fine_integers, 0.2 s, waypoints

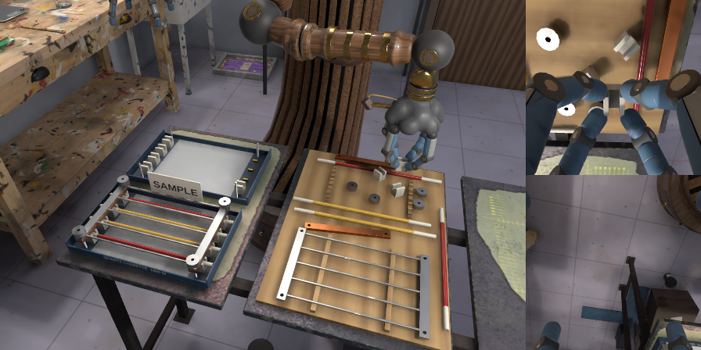R 462 -353 237, 0 0 -100, 0 100 0, 195, tips 0 -110 179, 109 0 179, 0 109 179, -109 0 179. L 277 629 95, 0 1 -100, -16 -99 -1, 27, tips 0 24 177, 22 0 178, 0 -23 177, -24 1 178. Camera 1049 1027 730, -48 -59 -65, -77 63 -1
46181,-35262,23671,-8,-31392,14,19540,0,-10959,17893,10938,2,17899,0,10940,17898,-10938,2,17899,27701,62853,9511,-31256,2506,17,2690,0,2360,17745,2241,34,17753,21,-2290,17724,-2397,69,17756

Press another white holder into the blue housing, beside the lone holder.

46196,-35345,23669,-24,-31390,25,19540,0,-10955,17894,10935,2,17900,0,10935,17900,-10935,2,17900,34519,57246,10326,-31325,2513,67,1181,0,1318,17201,505,30,16804,-77,-439,16673,-493,-45,16654
